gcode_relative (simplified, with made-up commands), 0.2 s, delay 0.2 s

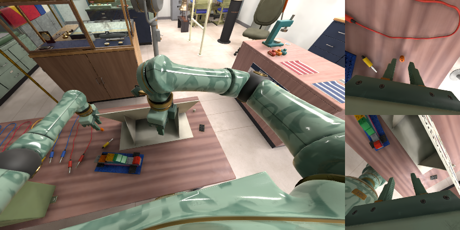R 356 -36 253, 0 0 -100, 89 -46 0, 44. L 574 319 52, 0 0 -100, 100 -3 0, 33. Base. Camera 124 -16 614, 60 -14 -79, -23 -97 0

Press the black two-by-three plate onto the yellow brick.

T2 G91 G1 X-0.4 Y0.6 Z-12.8
